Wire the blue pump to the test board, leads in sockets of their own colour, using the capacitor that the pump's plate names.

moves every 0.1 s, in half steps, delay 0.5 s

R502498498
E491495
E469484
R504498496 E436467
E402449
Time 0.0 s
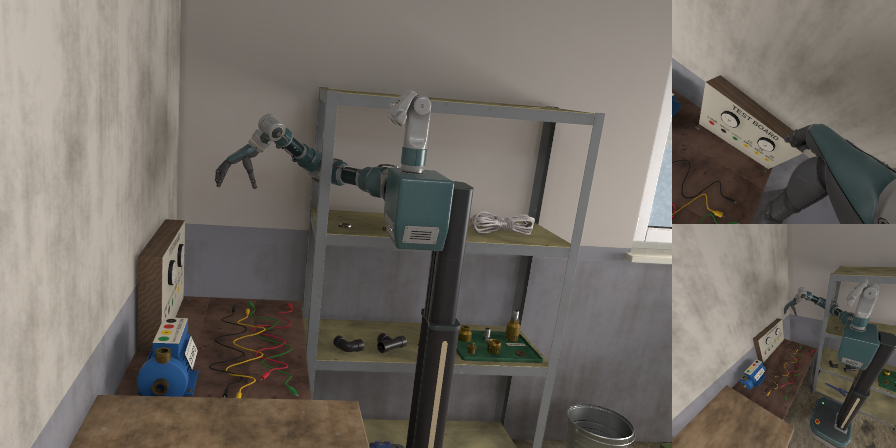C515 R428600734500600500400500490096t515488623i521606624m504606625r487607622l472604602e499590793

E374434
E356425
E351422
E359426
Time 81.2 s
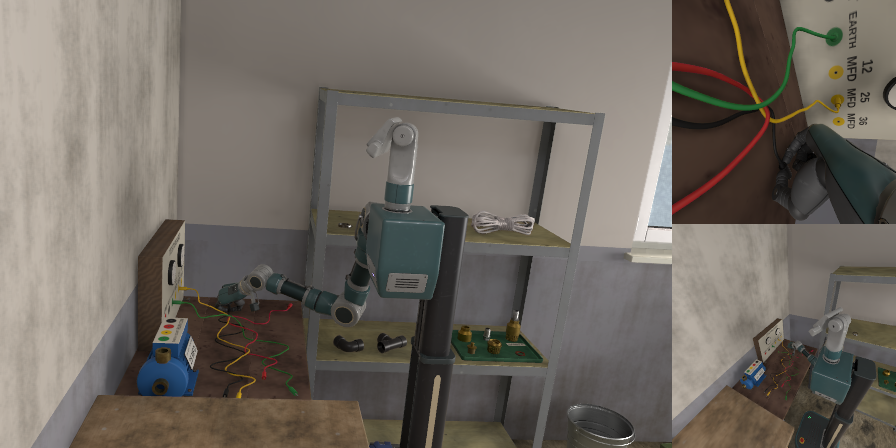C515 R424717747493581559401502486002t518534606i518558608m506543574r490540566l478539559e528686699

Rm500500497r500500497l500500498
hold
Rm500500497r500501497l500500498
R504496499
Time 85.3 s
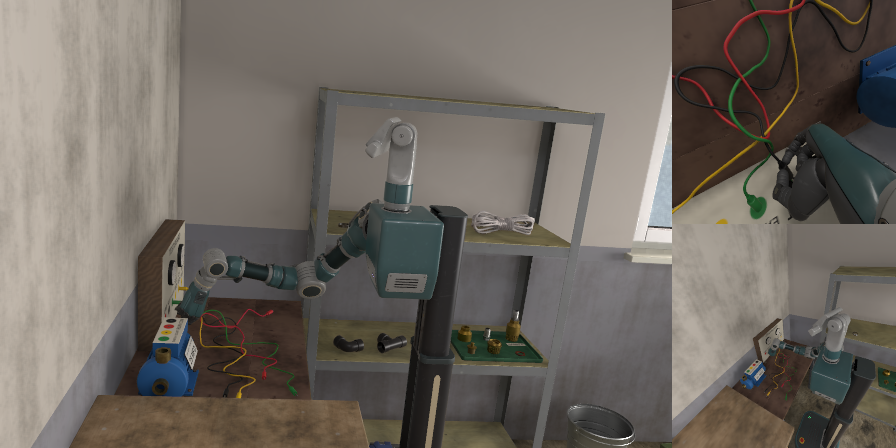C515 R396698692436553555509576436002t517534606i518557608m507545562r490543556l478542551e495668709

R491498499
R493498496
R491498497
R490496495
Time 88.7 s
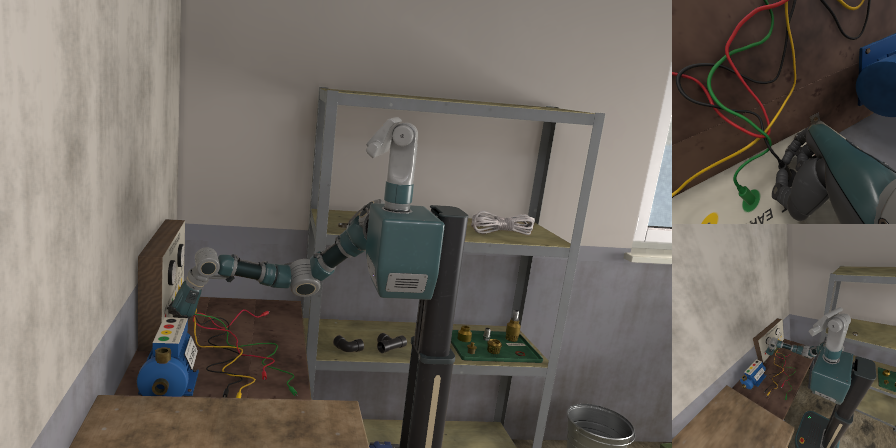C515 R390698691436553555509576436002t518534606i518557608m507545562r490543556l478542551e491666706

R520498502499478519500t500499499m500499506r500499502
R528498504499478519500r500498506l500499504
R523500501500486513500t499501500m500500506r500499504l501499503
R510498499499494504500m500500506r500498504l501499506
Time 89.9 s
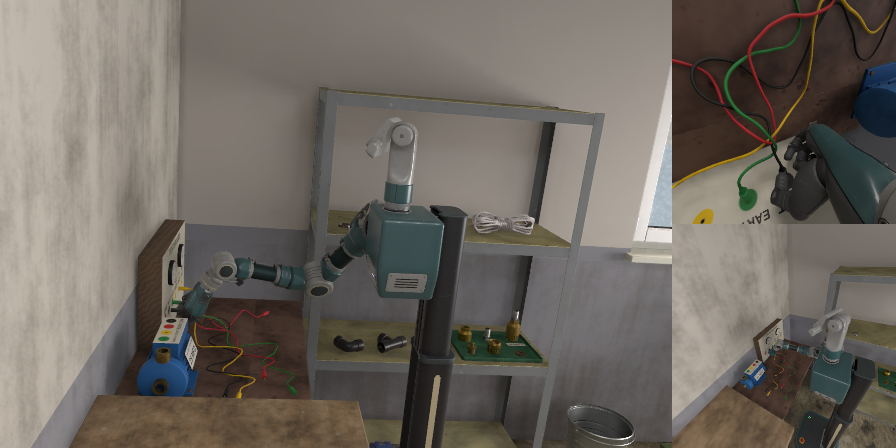C515 R394697691421544543508576436009t518530607i518565608m507544573r490539564l478539558e501669715

Ri500495500
Rt500501500i500495500
Rt500502500i500495500
Rt500503500i501495500
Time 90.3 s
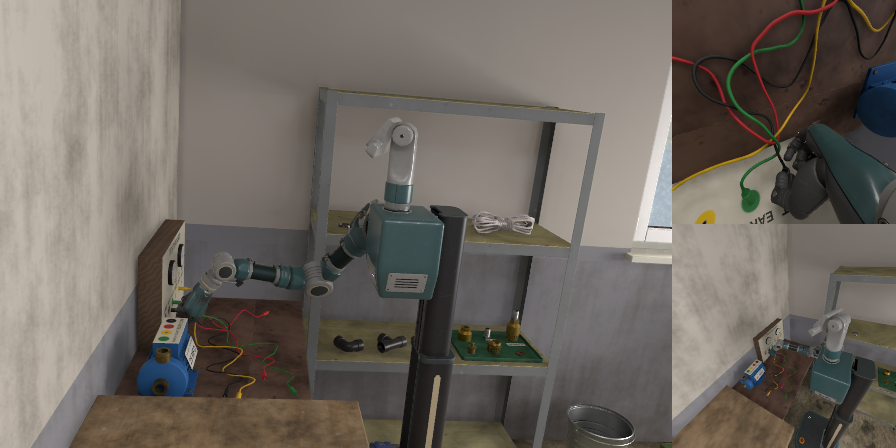C515 R394698692421544543508576436004t518533607i518561608m507544574r490540566l478539559e501669715

Rt500503500i500499500
Rt500502498i500497498
Rt501507495i502492495m500500497r500500498l501500498
Rt502512493i503487492r500500497
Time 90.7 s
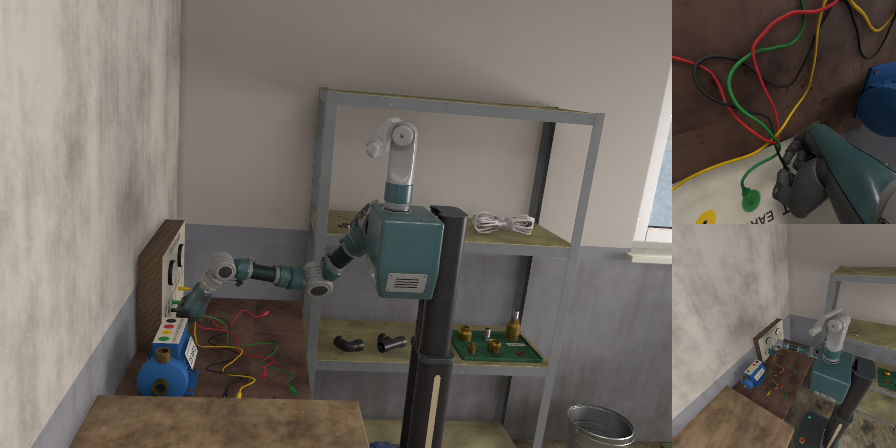C515 R394698692421544543508576436000t518535607i519556608m507544574r490540566l478539559e501669715

Rt502512493m500500497l501500497
Rm500500497r500500497
Rt501508496i502491495m500500497r500500497l500500498
Rt501505498i501494497m500500497l500500498
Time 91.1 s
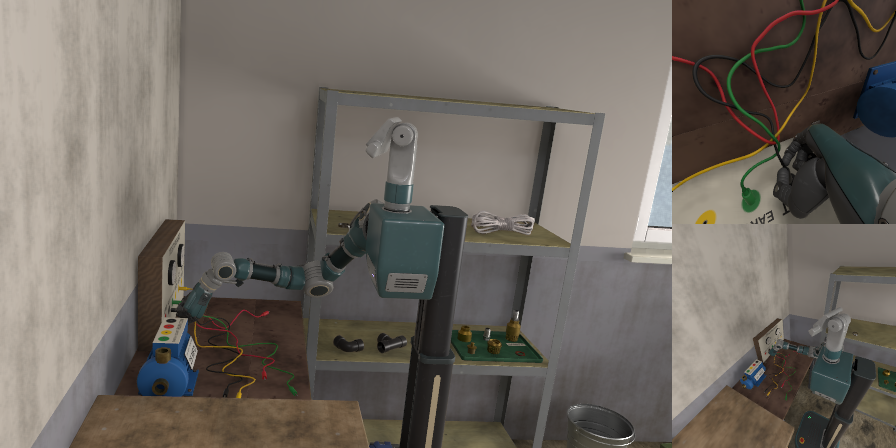C515 R394698693421544543508576436000t517537607i519555608m507544574r490540566l478539559e501669715

Rm500500497r500500497l500500498
R499496496m500500497l500501498
R496496495m500500497r500501497l500501498
R489494493t501506497i501493496m500500497l500501498
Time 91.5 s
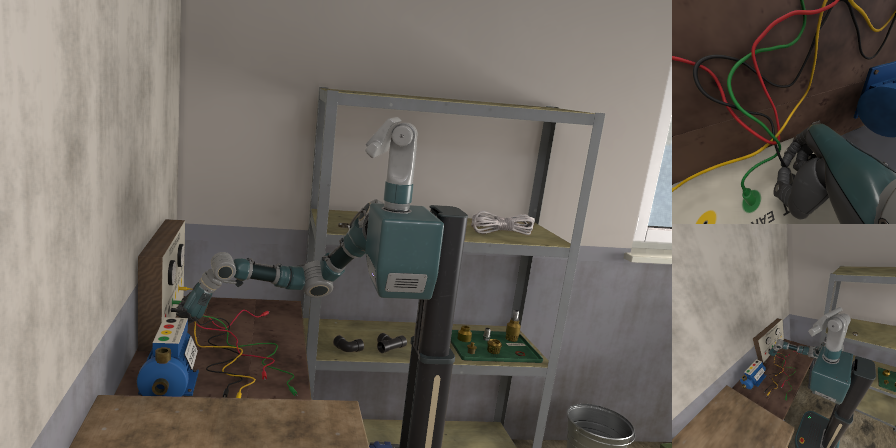C515 R394698693421544543508576436000t517537606i519553608m507544570r490540562l479540556e501669715

R486494494t501508496i502492495m500500497l500501498
R479494494t501509496i502491495m500501498r499501499e485498484
R475494493t501510495i502490494l500501499
R475496493t500511495i500489494
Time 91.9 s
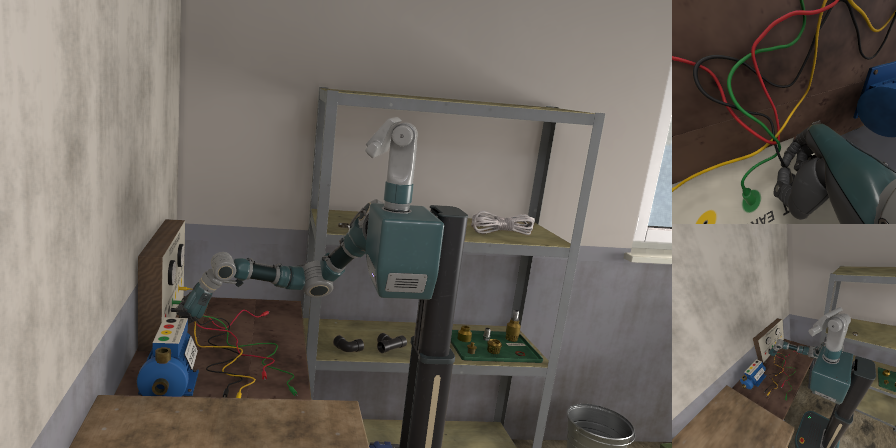C515 R394698693421544543508576436000t517537606i519553608m507544566r490540559l479540553e501669715

R473494494r500501499
R478496496t500511496
Rr500501499
Rr500501499
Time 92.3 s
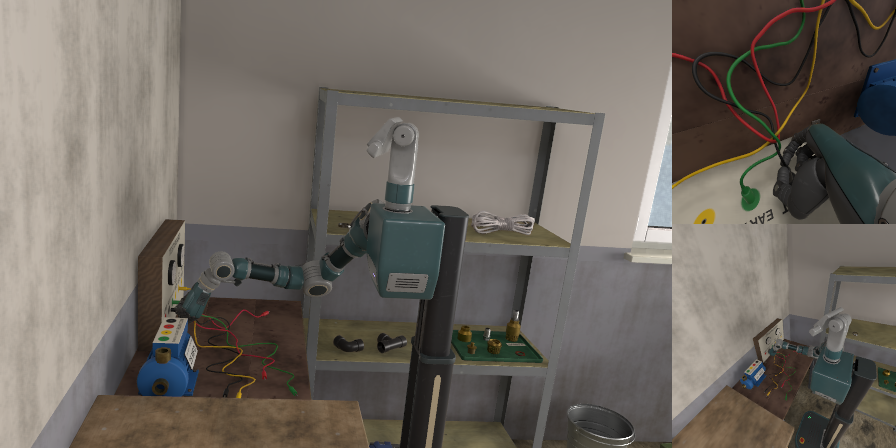C515 R392698692421545543509577436000t519538605i522553607m507545563r490541557l478541551e499669712

hold
R482494495
R495494497
R508494498
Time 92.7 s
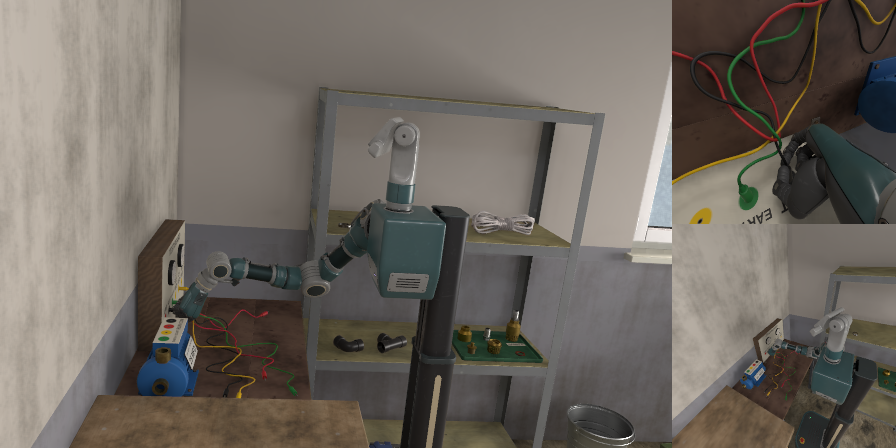C515 R391698692422545543509577436000t519538604i520553606m507545563r490542556l478542551e498668712

R508496498t499506498i500494497m500499502r500499502l500499501
R505496496t499497501i499504499m500499506r500498507l501499503
Rt499492501i498512500m499499510r500498506l501497506
Rt499490502i498513500m499499509l501498507
Rt499491503i498511501r500500502
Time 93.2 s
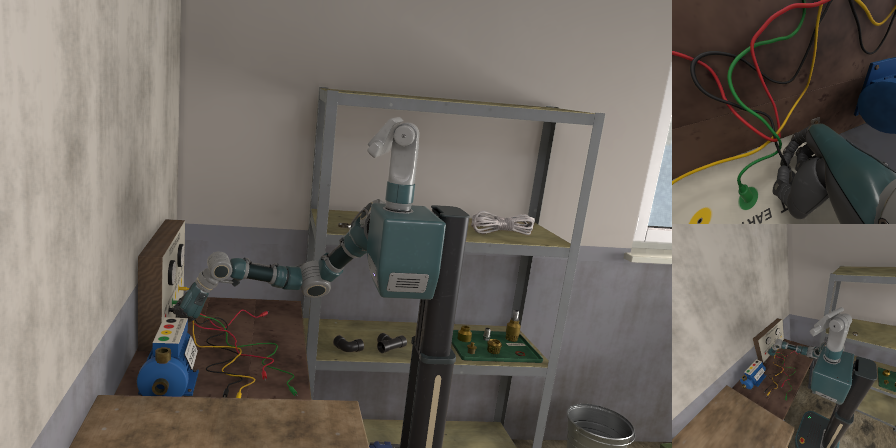C515 R391698692421544543509577436000t519538605i520553607m507545563r490543556l478542551e499669713

Rt500496500i499504500m500500502r500500502
Rr500500502
Ri500499500r500500502l500500501
Rr500500502
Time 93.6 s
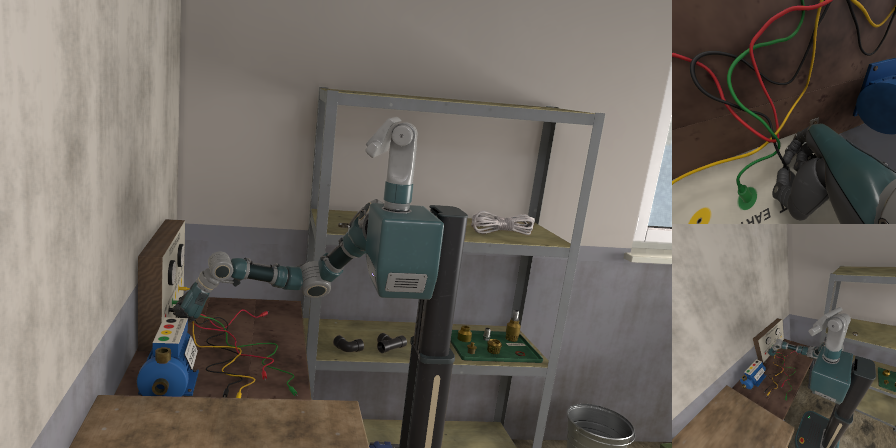C515 R391698691421544542508576436007t518531606i518563607m506543572r490541562l479539556e499669713

R505496496
R515490493
R525484494501502502500
R531482499495510506500
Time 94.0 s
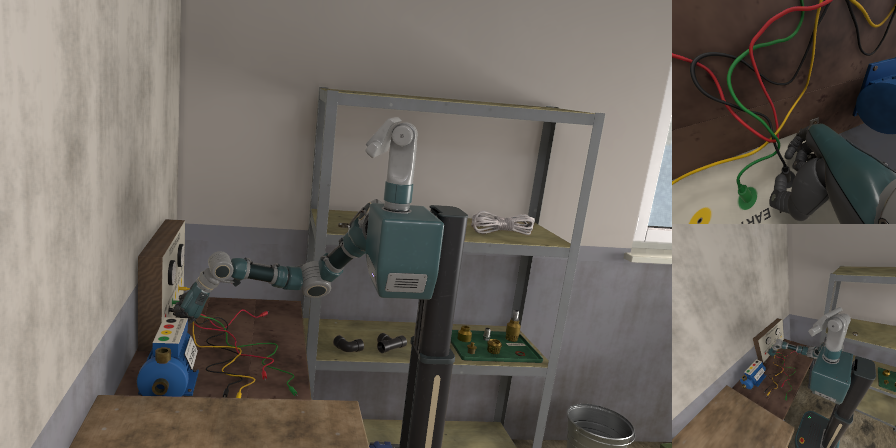C515 R392698692421544543508576436012t518528606i517567608m506543574r490541564l479539559e500669713

R532482503490522507500
R535482506486532510500
R538484509485538513500
R542484514484544515500e540532481
R544484520482548516500e541532475
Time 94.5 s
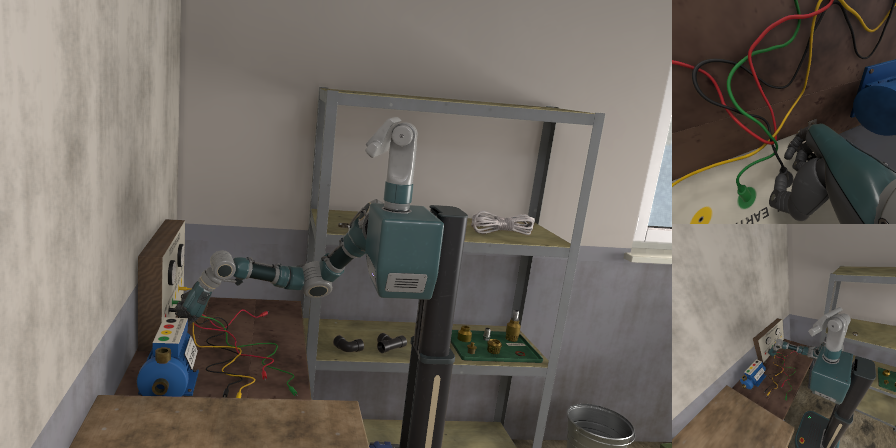C515 R395696691421544543507576436012t518528606i517566608m506543574r490541565l479539560e503670715

R544486522480548517500e540530473
R543488525480548517500
R542490527480550517500
R542490527480550517500
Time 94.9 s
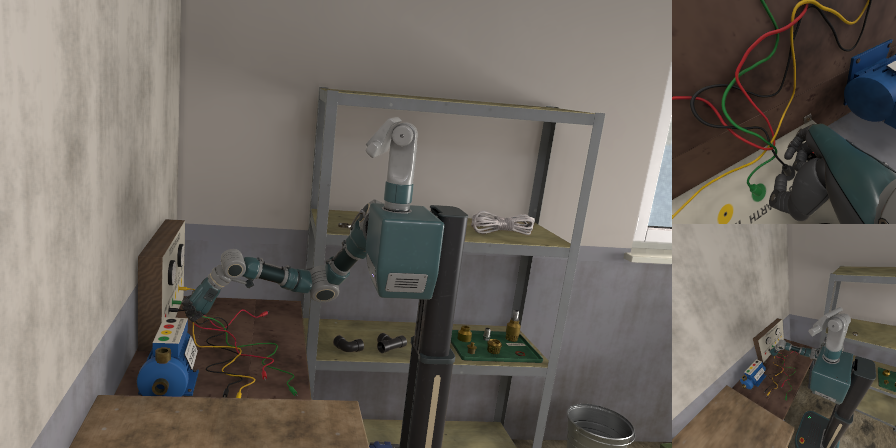C515 R402692694430543557485569429012t518528606i517566608m506543574r490541565l479539560e510675713

R540490530482548516500
R541492531482548516500
R539494532482548516500
R539494532480548517500
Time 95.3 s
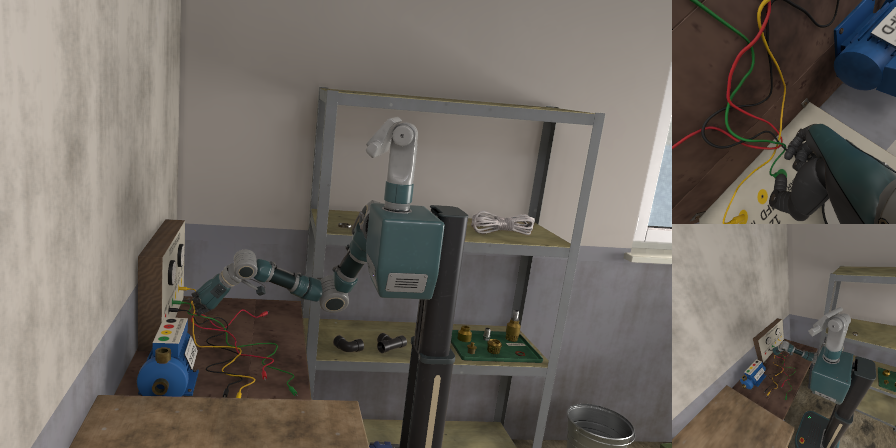C515 R412690700447545572453555431012t518528606i517566608m506543574r490541566l479539560e518681707

R542494533480550517500
R543496537482550516500
R541498538482548516500e514508485
R541498540482548516500e513504496
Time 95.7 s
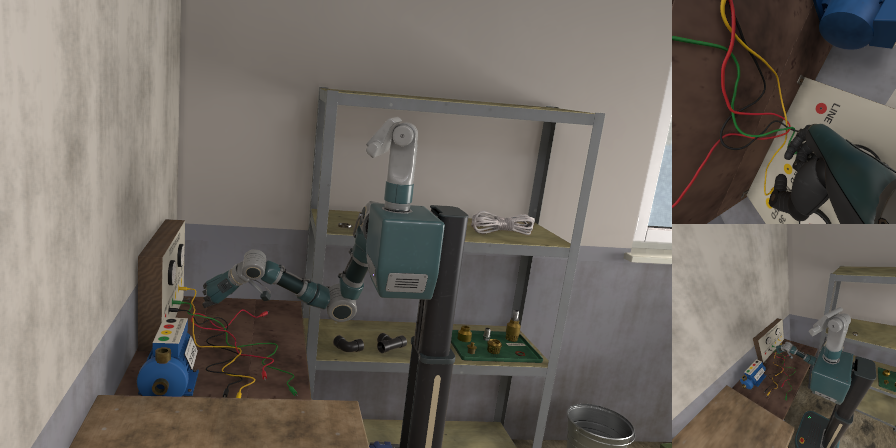C515 R420688706466551579429541443012t518528606i517566608m506543574r490541566l479539560e522684702

R542498542480548517500e513502500
R544500543480548517500e512500507
R545502545482548516500e512502505
R547504551482548516500e514500506
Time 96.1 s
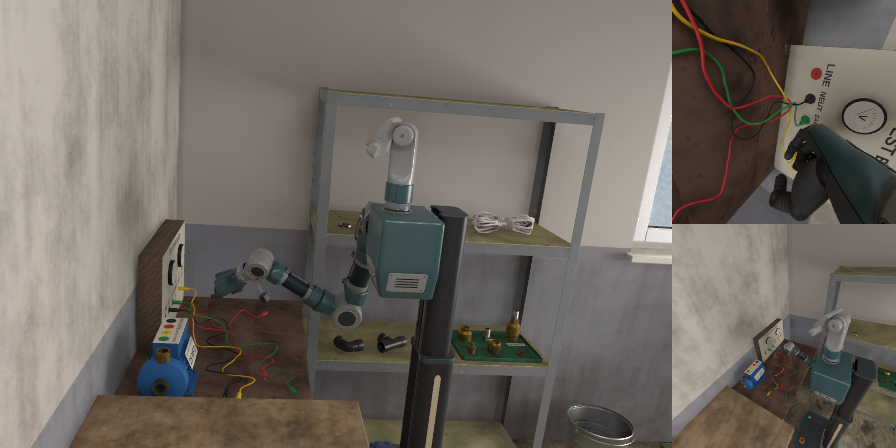C515 R428688713488560579409525467012t518528606i517566608m506543574r490541566l479539560e527687695

R553510557483542513500e525502505
R560516567486534510500e538502507
R561528569492520507500
R555536563
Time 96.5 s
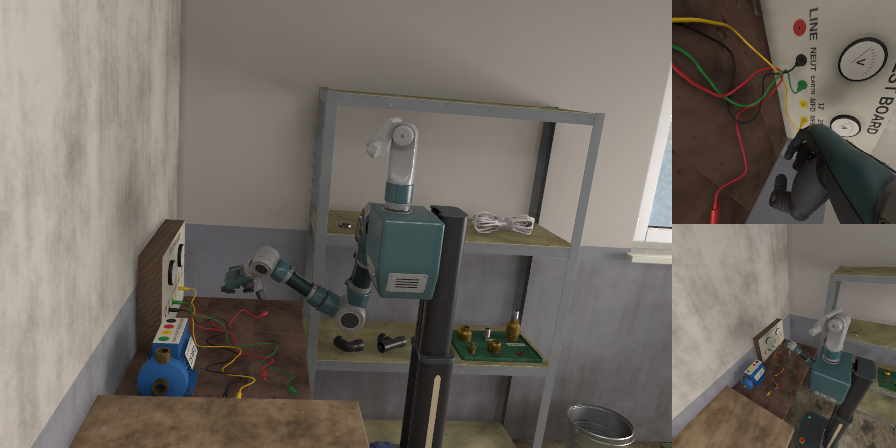C515 R439689723508572569400510502012t518528606i517566608m506543574r490541566l479539560e531688695

R541540544
R524538524
R509524508
R502508501
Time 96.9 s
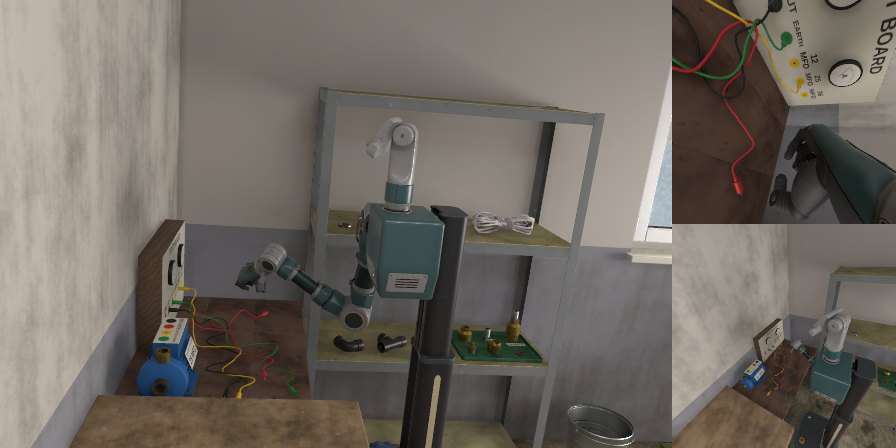C515 R450692736519580556404503529012t518528606i517566608m506543574r490541566l479539560e538688696

hold
hold
R501516496500510500500
R500532494500520500500e489504491
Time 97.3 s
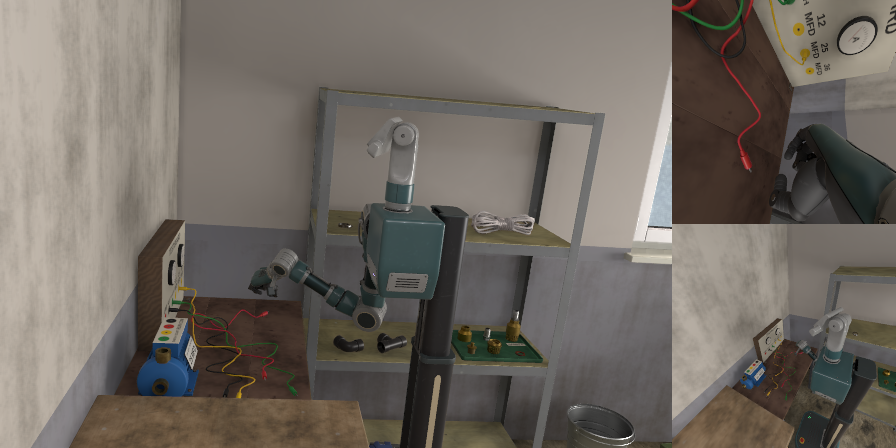C515 R457700744519581556405502530012t518528606i517566608m506543574r490541566l479539560e546688697

R499540490500526500500e490500501
R500536494501526502500e487500500
R503536495501524502500e485500498
R502534493500522500500e487500504
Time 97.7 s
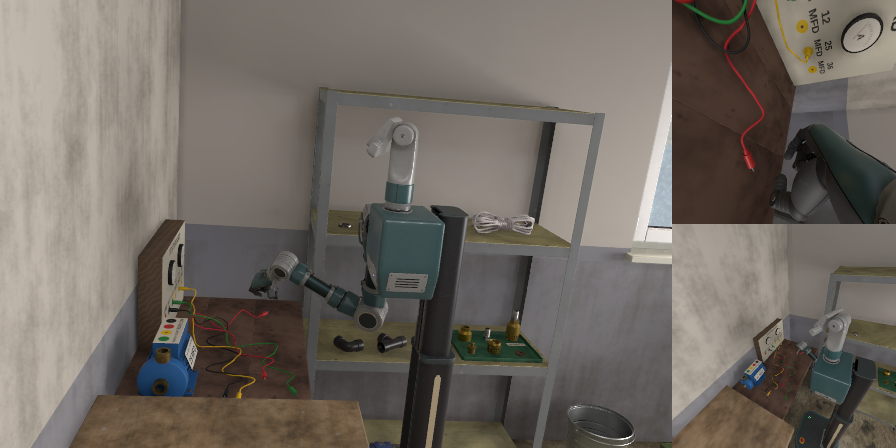C515 R457701744521581556405502532012t518528606i517566608m506543574r490541566l479539560e546688697

R501520496500514500500e488498510
R501506498500506500500
hold
R502498499
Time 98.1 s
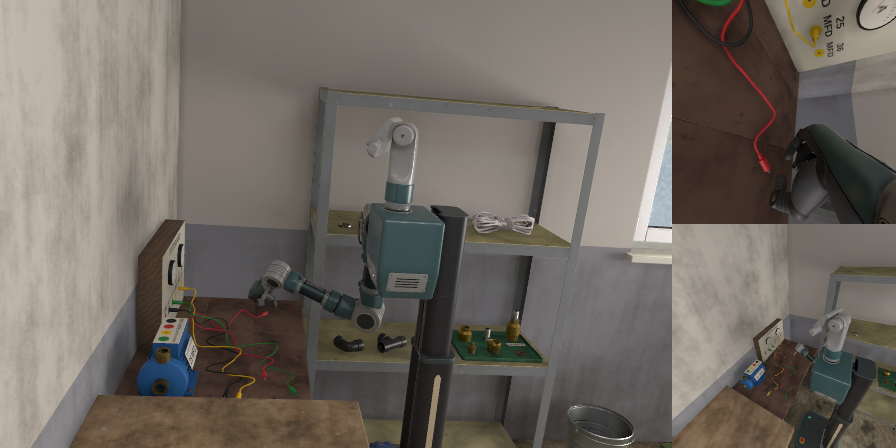C515 R457709743529581551412502547012t518528606i517566608m506543574r490541566l479539560e544689696

hold
R495506497500496500500
R492512494501494502500
R494516495
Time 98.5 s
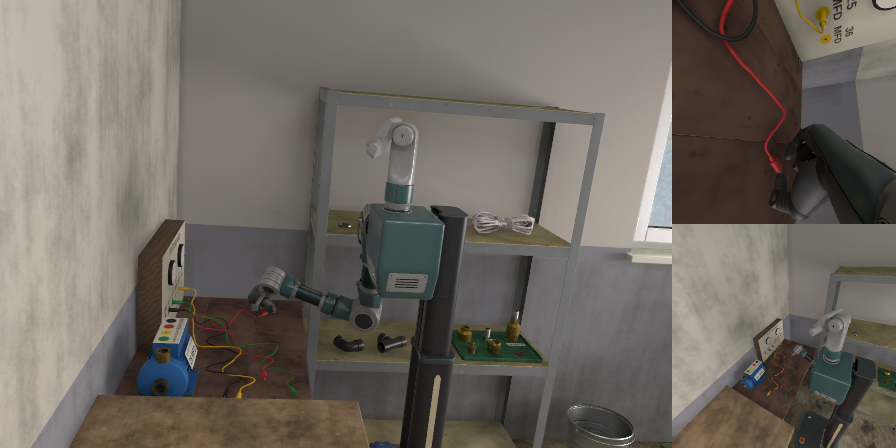C515 R457712742533581549416502554012t518528606i517566608m506543574r490541566l479539560e542689697

R499518496500498500500
R501516498
R501512498
hold
hold
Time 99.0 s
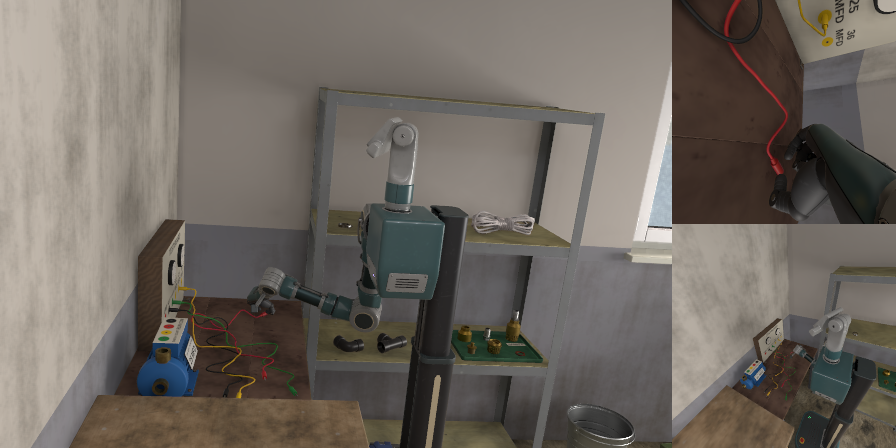C515 R456714742532581550415501552012t518528606i517566608m506543574r490541566l479539560e542689697

Rt500503500i500497500
Rt500505500i501495500
hold
Ri501495500
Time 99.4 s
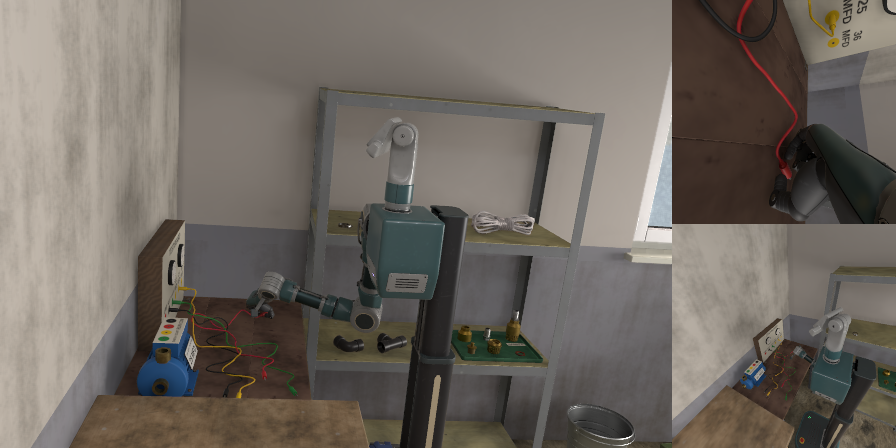C515 R456717742532581550414502552012t518528606i517566608m506543574r490541566l479539560e543689696

Ri501495500
Rt500501500i500495500
Rt500502500i500495500
Rt500503500i500498500
Rt500501499i500498499
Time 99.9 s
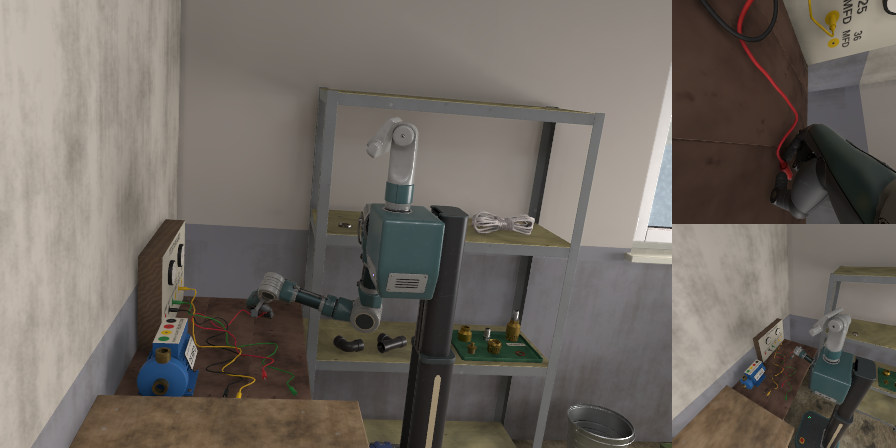C515 R456717742532581550414502552006t518532606i518562608m506543574r490541566l479539560e543689696

Rt500505497i501494497m500500498r500500498l500500498
Rt501510494i502490494m500500497r500500497l501500497
Rt501511494i502489494m500500497
Rt501512495i502488494m500500497r500500497l501501497
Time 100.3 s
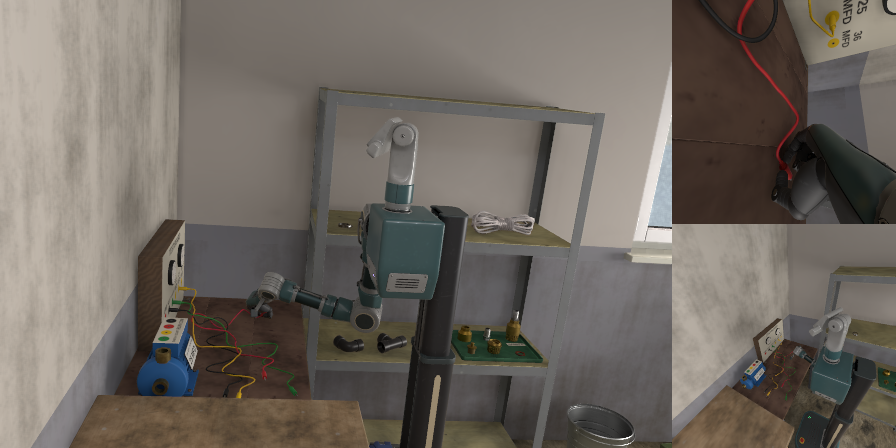C515 R456717742532581550414502552003t518533606i518558608m506543574r490541566l479539560e542689696

Rm500500497r500500497
Rm500500497l500500498
Rt501512494m500500497r500500497l500500498
hold
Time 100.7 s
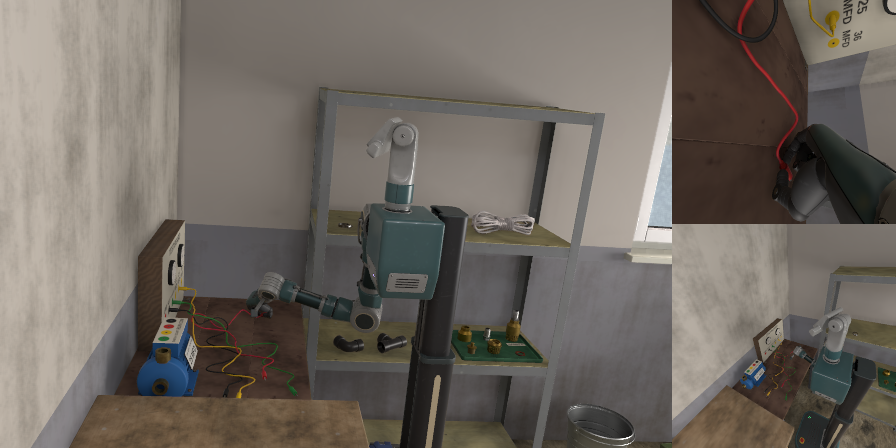C515 R456717742532581550414502552002t518534606i518558607m506543572r490541563l479539558e543689696

Rm500500497r500501497l500501498
hold
R502494499
R502486499m500501498r499501499l500501498
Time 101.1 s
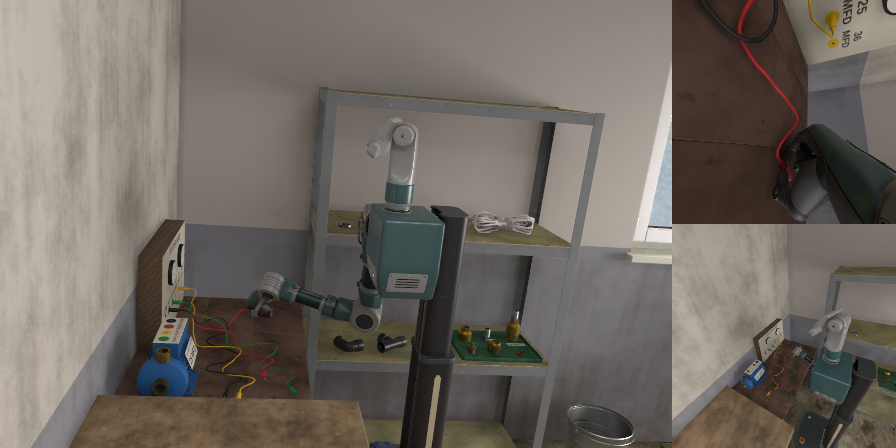C515 R456717742532581550414502552001t518534606i518558608m506543567r490540559l479540554e542689696

R502472499t501510495i502489494
R502464499t501506497i502493496m500501498r500501499
R502474499t500505498i501494497m500501499r500501499l500501499
R502488499
hold
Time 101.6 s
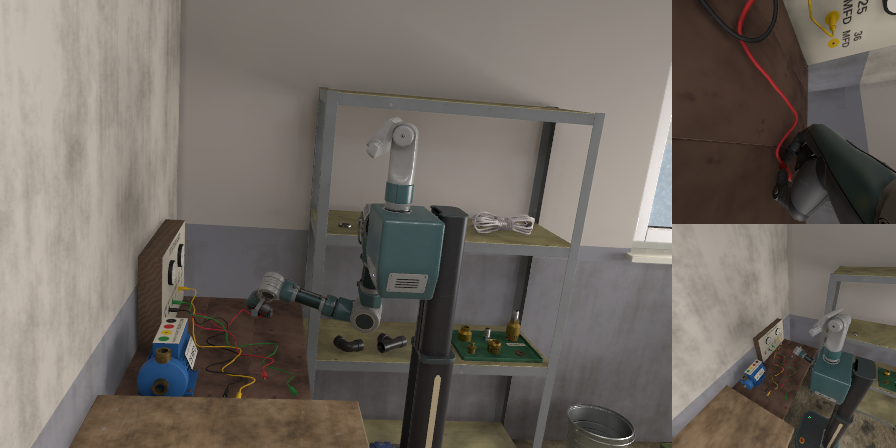C515 R456716742532581550414502552001t518534606i518558608m506544564r490541557l478541552e542689696

hold
R490488482
R477478465502498499500
R466472452505486494500
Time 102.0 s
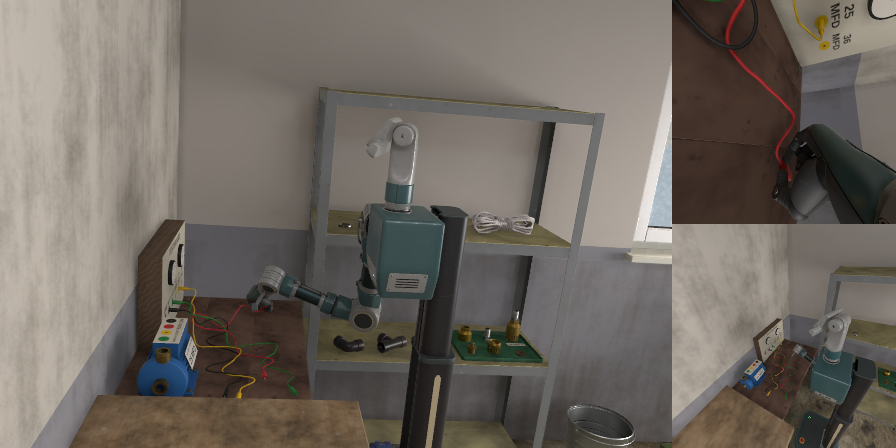C515 R456712742532581550414502552002t517534606i518558608m506545563r490543556l478542551e542689697

R465474448507474489500
R462476445510462484500
R461478441511454480500
R461480439512452478500
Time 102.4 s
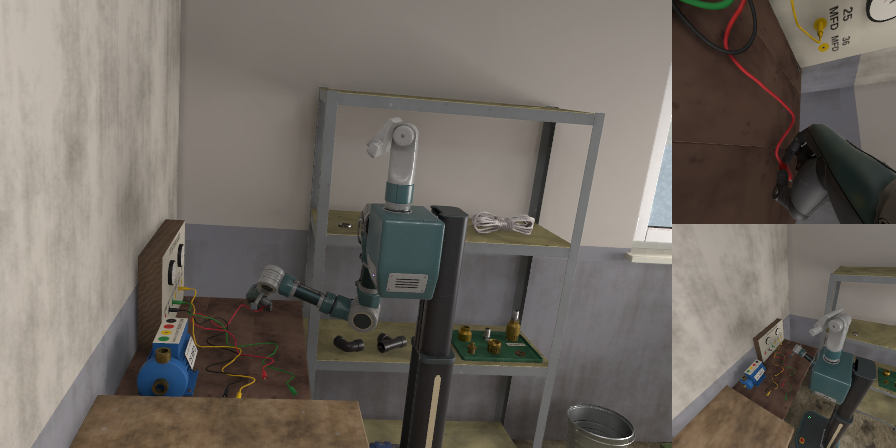C515 R454710739532581550414502551002t517534606i518558608m506545563r490543556l478542550e539689696

R461482439513452479500
R462486438513450479500
R464486442513450479500
R464488444513450479500e470486526
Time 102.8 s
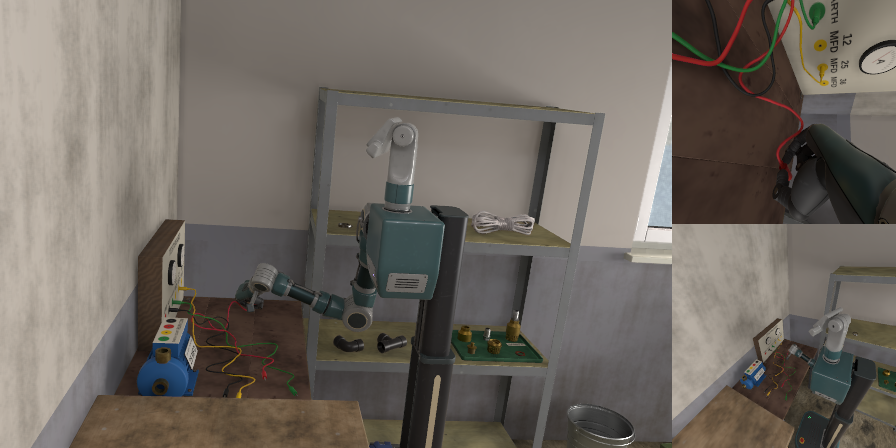C515 R445705728526574562405509529002t517534606i518558608m506545563r490543556l478542550e534688697

R464490444513452479500t501507497i502493497
R464490444513452479500t501506497i501493497
R464490444512450478500t501507497i501492496
R465490446512450478500t501509496i501491495
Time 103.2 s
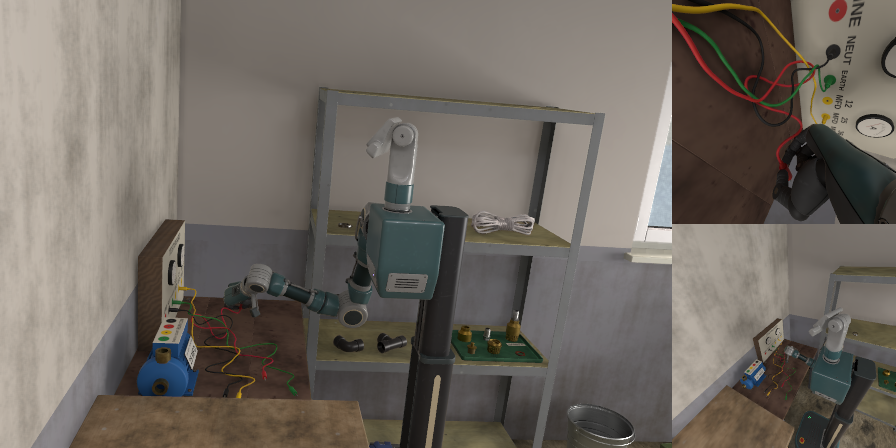C515 R437701716512564576403523496002t517534606i518558608m506545563r490543556l478542550e529686700

R465492448513450479500t501510495i502490494
R466494450511452480500t501512494i502489493
R465494452513452479500t502513493i503487492
R464494450512450478500
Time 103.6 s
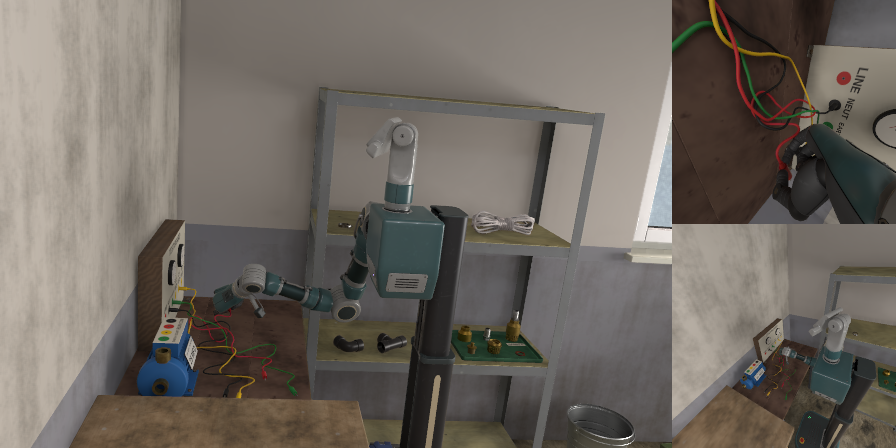C515 R428699705493556582414539466002t517534607i518557609m506545563r490543556l478542550e522683704

R464494450512450478500
R463496455513450479500
R464496457513450479500
R462496459512452478500
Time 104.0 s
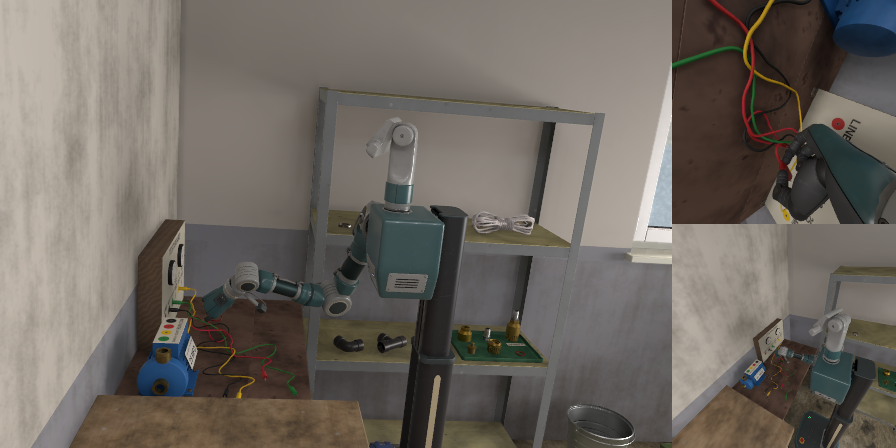C515 R419698695472551581438555444002t517534607i518557608m506545563r490543556l478542550e514680707

R461498462510452478500
R465500467509456483500
R469500474508464485500
R472500483507474489500
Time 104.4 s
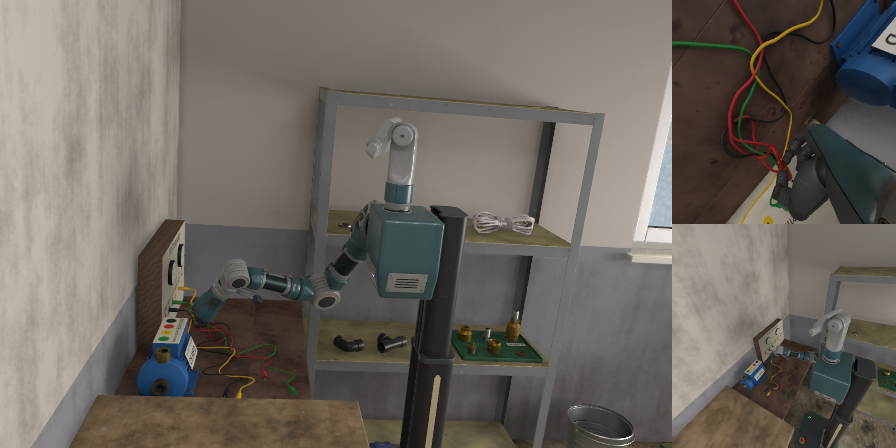C515 R411697685452550572470568433002t518534607i518557608m506545563r490543556l478542550e504675707

R476500489504484493500
R485502492501492498500t501512494i502489493
Rt500508496i501492496
Rt500506497i501493497
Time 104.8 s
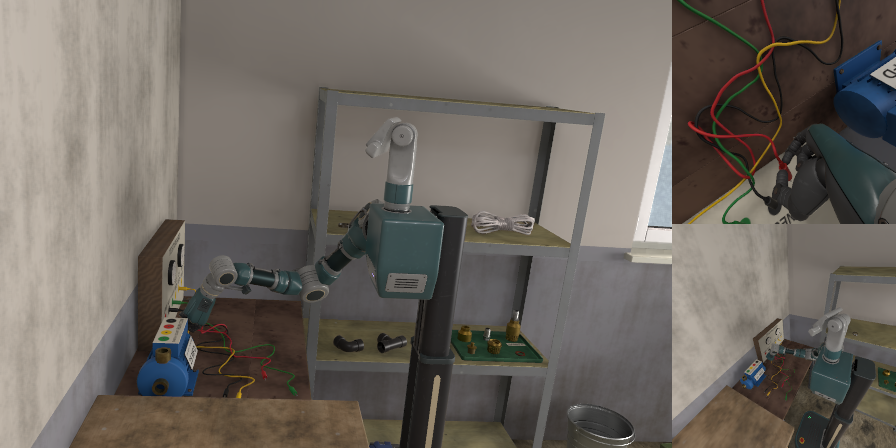C515 R402698678439552559501575434002t518534607i518557608m506545563r490543556l478542550e495669706

hold
hold
R494496500
R487496498
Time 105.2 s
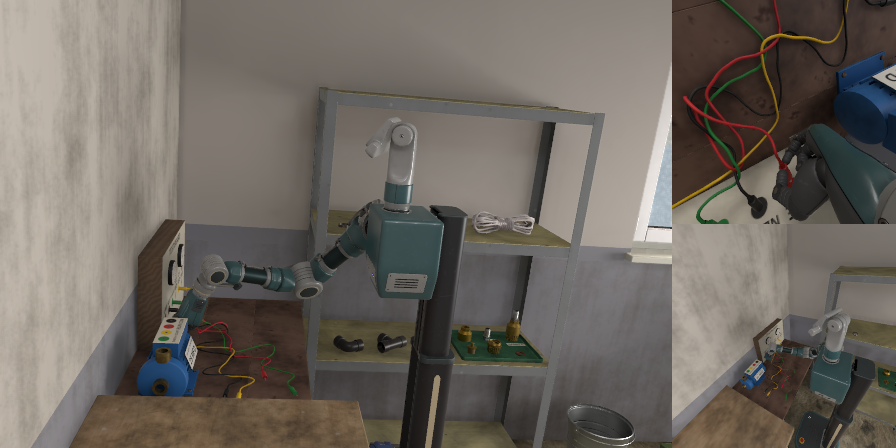C515 R398698676436553555508576436002t517534607i518557608m506545563r490543556l478542550e492667705

R486496496
R491498497
R491498499
R491498499
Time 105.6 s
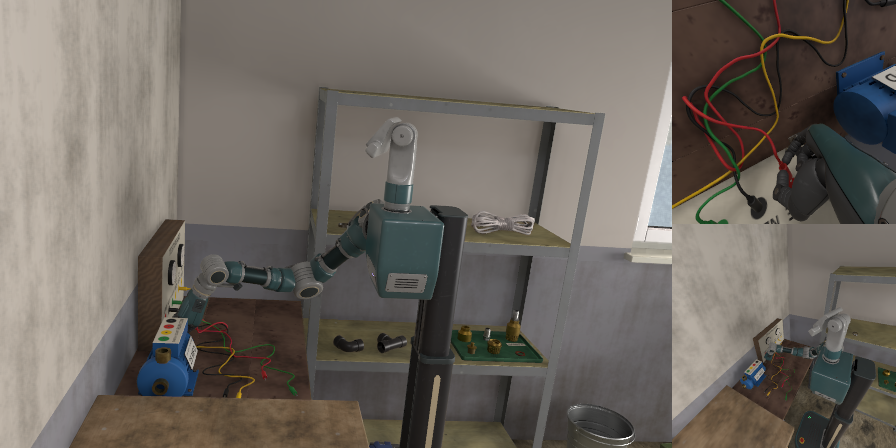C515 R398698676436553555508576436002t517534607i518557609m506545563r490543556l478542550e492667705

R491498497
R491498497
R495498497500500500500
Rt501508496i502492495
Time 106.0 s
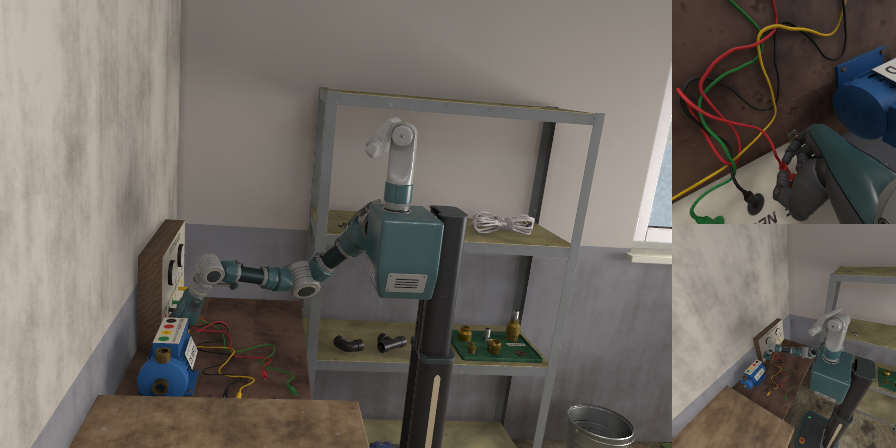C515 R395698676436553555508576436002t517534607i518557609m506545563r490543556l478542550e490666703

Rt501509496i502491494
Rt501510495i502490493
Rt501512494i502489493
Rt501513494i502488493
